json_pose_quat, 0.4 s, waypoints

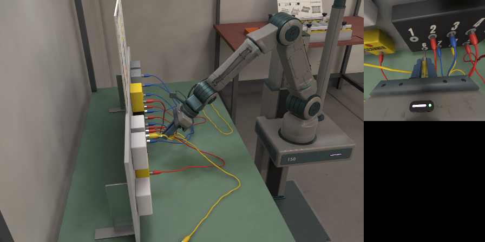R 169 -596 141, -1 -68 -74, -100 3 -2, 14. Base. Camera 1192 -649 821, -85 10 -52, 13 99 -2
{"arm": {"position": [0.169, -0.596, 0.141], "rotation": [0.254, 0.649, -0.669, 0.258], "gripper": 0.014}, "base": [0.000, 0.000, 0.000]}

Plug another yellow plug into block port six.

{"arm": {"position": [0.163, -0.610, 0.079], "rotation": [0.244, 0.669, -0.650, 0.265], "gripper": 0.000}}
